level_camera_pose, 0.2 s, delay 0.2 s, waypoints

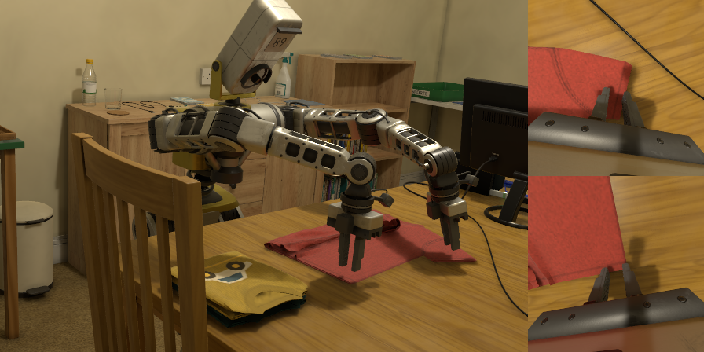R 225 511 1276, 0 100 0, 71 0 -71, 24. L 496 509 1452, 29 95 6, 22 0 -98, 24. Base. Camera 1302, 2 25 97, 100 -8 0
R556628569500600500571500429024 L624627613529595506522500402024 B500500500

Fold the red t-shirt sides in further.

R556633569500600501571501429024 L625633612530595506522500402024
